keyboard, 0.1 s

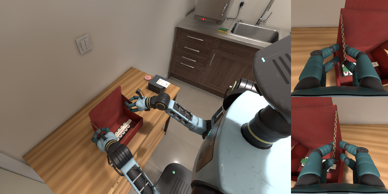R -86 637 496, -81 50 29, 39 10 91, 0, tips 18 -7 130, 19 5 130, -19 6 130, -19 -6 131. L -211 636 308, -59 50 63, 69 -9 72, 0, tips 19 6 131, 19 -6 130, -19 -6 130, -19 6 130. Base. Camera 789, 1 75 66, 100 -2 0

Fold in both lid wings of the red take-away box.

R> d2 f5 s2 i2 e1 j3 thumb 0 1 -1 middle 0 1 1 ring 0 1 0 L> d4 f5 s2 i2 j3 index 0 -1 1
